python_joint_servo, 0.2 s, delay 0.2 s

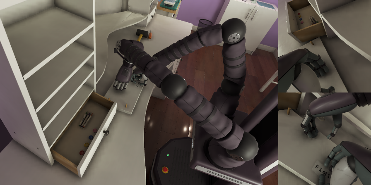R joints -55 39 -53 116 41 5 -28, 571 -162 14, 0 0 -100, 100 0 0, 10, tips 16 23 122, 16 60 123, 7 35 80, -8 32 70, -22 32 63. L joints -14 67 30 50 116 -86 -39, 679 -100 41, 21 -35 -91, 1 -93 36, 38, tips 15 -15 139, 22 -69 141, 4 -66 140, -13 -69 136, -27 -72 121. Torso joints 357. Camera 432 687 765, 10 -72 -69, -95 -28 16
right.servo_j([-0.956, 0.688, -0.917, 2.026, 0.720, 0.092, -0.495])
right.gripper.move(0.010)
right.move_thumb(0.016, 0.023, 0.122)
right.move_index(0.016, 0.060, 0.123)
right.move_middle(0.007, 0.035, 0.080)
right.move_ring(-0.008, 0.032, 0.070)
right.move_little(-0.022, 0.032, 0.063)
left.servo_j([-0.244, 1.171, 0.523, 0.873, 2.031, -1.504, -0.685])
left.gripper.move(0.038)
left.move_thumb(0.015, -0.015, 0.139)
left.move_index(0.022, -0.069, 0.141)
left.move_middle(0.004, -0.066, 0.140)
left.move_ring(-0.013, -0.069, 0.136)
left.move_little(-0.027, -0.072, 0.121)
torso.move(0.357)

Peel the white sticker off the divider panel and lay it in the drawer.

right.servo_j([-0.956, 0.695, -0.920, 2.020, 0.719, 0.100, -0.491])
right.gripper.move(0.000)
right.move_thumb(0.018, 0.043, 0.115)
right.move_index(0.020, 0.042, 0.113)
right.move_middle(0.007, 0.035, 0.074)
right.move_ring(-0.008, 0.032, 0.065)
right.move_little(-0.022, 0.032, 0.059)
left.servo_j([-0.229, 1.176, 0.524, 0.900, 2.028, -1.471, -0.668])
left.gripper.move(0.047)
left.move_middle(0.002, -0.086, 0.146)
left.move_ring(-0.013, -0.077, 0.138)
torso.move(0.356)
